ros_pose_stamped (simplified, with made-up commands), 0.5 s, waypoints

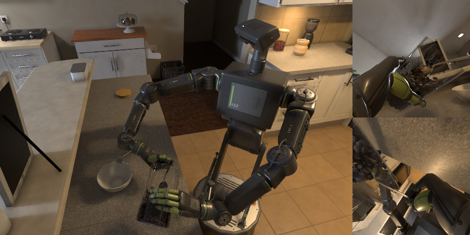R 506 -168 1053, -24 92 30, 2 31 -95, 0, tips 15 37 124, 24 49 125, 5 47 122, -10 43 56, -22 41 51. L 675 -106 1059, 41 -88 -24, -29 12 -95, 96, tips 19 14 122, 19 -111 120, 4 -109 124, -13 -109 119, -28 -103 103. Camera 1005 161 1727, -69 -42 -60, -52 85 0
right_pose: {position: {x: 0.5061, y: -0.1677, z: 1.0530}, orientation: {x: -0.584, y: -0.104, z: 0.065, w: 0.803}}
right_gripper: {position: 0.0000}
right_thumb: {thumb_x: 0.0155, thumb_y: 0.0369, thumb_z: 0.1237}
right_index: {index_x: 0.0239, index_y: 0.0487, index_z: 0.1252}
right_middle: {middle_x: 0.0049, middle_y: 0.0474, middle_z: 0.1223}
right_ring: {ring_x: -0.0098, ring_y: 0.0427, ring_z: 0.0561}
right_little: {little_x: -0.0217, little_y: 0.0414, little_z: 0.0507}
left_pose: {position: {x: 0.6746, y: -0.1061, z: 1.0591}, orientation: {x: -0.252, y: 0.747, z: -0.612, w: 0.067}}
left_gripper: {position: 0.0960}
left_thumb: {thumb_x: 0.0192, thumb_y: 0.0139, thumb_z: 0.1225}
left_index: {index_x: 0.0195, index_y: -0.1108, index_z: 0.1204}
left_middle: {middle_x: 0.0035, middle_y: -0.1092, middle_z: 0.1242}
left_ring: {ring_x: -0.0126, ring_y: -0.1091, ring_z: 0.1193}
left_little: {little_x: -0.0285, little_y: -0.1028, little_z: 0.1032}

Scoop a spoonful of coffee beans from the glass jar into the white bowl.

right_pose: {position: {x: 0.5001, y: -0.1745, z: 1.0553}, orientation: {x: -0.697, y: -0.138, z: 0.047, w: 0.702}}
right_thumb: {thumb_x: 0.0175, thumb_y: 0.0649, thumb_z: 0.1107}
right_index: {index_x: 0.0183, index_y: 0.0308, index_z: 0.1162}
right_middle: {middle_x: 0.0049, middle_y: 0.0374, middle_z: 0.1163}
right_ring: {ring_x: -0.0099, ring_y: 0.0429, ring_z: 0.0560}
right_little: {little_x: -0.0210, little_y: 0.0406, little_z: 0.0514}
left_pose: {position: {x: 0.6743, y: -0.1055, z: 1.0609}, orientation: {x: -0.251, y: 0.746, z: -0.612, w: 0.069}}
left_gripper: {position: 0.0935}
left_thumb: {thumb_x: 0.0172, thumb_y: -0.0403, thumb_z: 0.1239}
left_index: {index_x: 0.0207, index_y: -0.0875, index_z: 0.1259}
left_middle: {middle_x: 0.0044, middle_y: -0.0938, middle_z: 0.1259}
left_ring: {ring_x: -0.0125, ring_y: -0.1077, ring_z: 0.1197}
left_little: {little_x: -0.0283, little_y: -0.1017, little_z: 0.1030}
